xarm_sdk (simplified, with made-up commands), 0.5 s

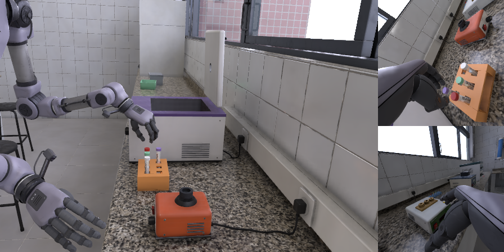R 502 -228 990, 73 27 -63, 54 -80 28, 96, tips 15 -12 123, 26 105 124, 5 106 125, -16 106 122, -40 102 103. L 473 339 983, 23 24 -94, -93 34 -14, 27, tips 15 -26 124, 22 -68 126, 5 -67 125, -11 -40 67, -27 -38 60. Base. Camera 770 -778 1391, -11 95 -29, 99 13 4
right.set_servo_cartesian([502.0, -227.7, 990.2, 156.4, -46.4, 51.6])
right.set_gripper_position(850)
right.move_thumb(15.0, -12.0, 123.1)
right.move_index(25.9, 105.4, 124.4)
right.move_middle(5.0, 106.3, 125.3)
right.move_ring(-16.1, 106.2, 121.7)
right.move_little(-39.7, 102.0, 103.2)
left.set_servo_cartesian([472.7, 339.1, 983.3, -171.4, 17.6, -107.5])
left.set_gripper_position(238)
left.move_thumb(15.2, -25.7, 124.0)
left.move_index(22.3, -67.9, 125.6)
left.move_middle(5.0, -67.4, 125.3)
left.move_ring(-11.3, -40.0, 66.5)
left.move_little(-27.0, -37.5, 59.6)
base.move(0.0, 0.0, 0.0)

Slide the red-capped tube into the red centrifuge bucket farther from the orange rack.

right.set_servo_cartesian([501.9, -227.7, 990.3, 156.4, -46.5, 51.6])
left.set_servo_cartesian([467.9, 341.8, 940.2, -171.4, 18.0, -107.5])
left.set_gripper_position(236)
left.move_thumb(14.8, -25.5, 124.3)
left.move_index(22.3, -67.6, 125.7)
left.move_middle(5.0, -66.8, 124.9)
left.move_ring(-11.3, -40.4, 66.3)
left.move_little(-26.7, -37.6, 59.5)
base.move(0.0, 0.2, 0.0)
